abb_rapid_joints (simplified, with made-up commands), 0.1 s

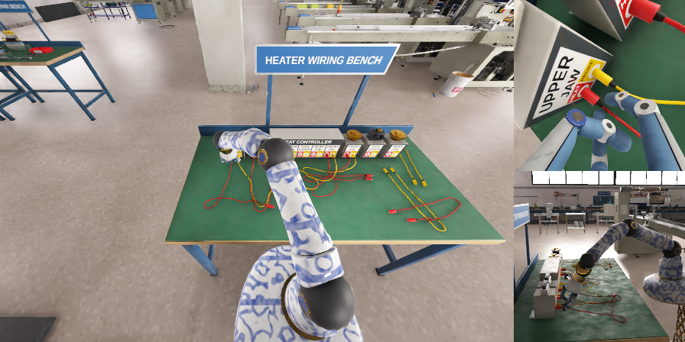R joints -16 59 25 65 -54 44 -118, 698 288 46, 48 -2 -88, -88 0 -48, 26, tips 0 28 102, 15 9 147, -15 9 147. Torso joints 539. Base. Head 0 49. Camera 18 151 711, 66 0 -75, 0 -100 0
MoveAbsJ [-16.5,58.9,25.3,65.3,-54.4,43.8,-118.5], v10, fine, tool0;
g_MoveTo 25.8;
Set_thumb [0.0,28.0,101.5];
Set_index [15.0,8.7,146.6];
Set_middle [-15.0,8.9,146.6];
Set_torso [539.5];
Set_base [0.0,0.0,0.0];
Set_head [0.0,48.7];

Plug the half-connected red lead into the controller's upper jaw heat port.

MoveAbsJ [-15.8,56.7,26.5,68.4,-55.6,44.3,-116.2], v150, fine, tool0;
Set_thumb [0.0,27.9,102.0];
Set_index [15.2,9.2,146.4];
Set_middle [-14.9,8.8,146.7];
Set_base [-0.1,0.0,0.0];
